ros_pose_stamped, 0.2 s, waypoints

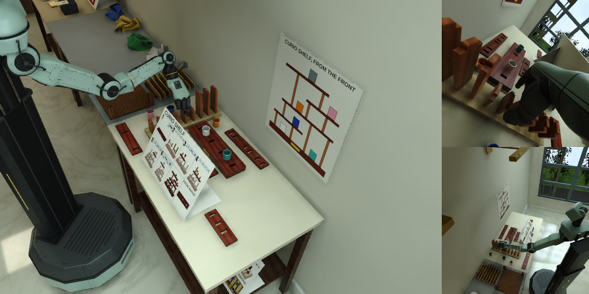R 475 501 894, 0 0 -100, 75 -67 0, 47, tips 19 11 149, 19 102 150, 8 53 90, -14 49 80. Base. Camera 1058 -843 2111, -18 67 -72, 95 30 4
pose: {position: {x: 0.4749, y: 0.5010, z: 0.8943}, orientation: {x: 0.913, y: 0.408, z: 0.000, w: 0.000}}
gripper: {position: 0.0472}
thumb: {thumb_x: 0.0192, thumb_y: 0.0108, thumb_z: 0.1485}
index: {index_x: 0.0190, index_y: 0.1016, index_z: 0.1501}
middle: {middle_x: 0.0076, middle_y: 0.0527, middle_z: 0.0896}
ring: {ring_x: -0.0136, ring_y: 0.0487, ring_z: 0.0796}
base: {forward: 0.0000, left: 0.0000, turn_left: 0.000}

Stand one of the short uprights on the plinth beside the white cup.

pose: {position: {x: 0.4763, y: 0.5007, z: 0.8752}, orientation: {x: 0.913, y: 0.407, z: 0.000, w: 0.000}}
gripper: {position: 0.0330}
thumb: {thumb_x: 0.0192, thumb_y: 0.0218, thumb_z: 0.1485}
index: {index_x: 0.0190, index_y: 0.0916, index_z: 0.1501}
middle: {middle_x: 0.0076, middle_y: 0.0527, middle_z: 0.0897}
ring: {ring_x: -0.0136, ring_y: 0.0487, ring_z: 0.0797}
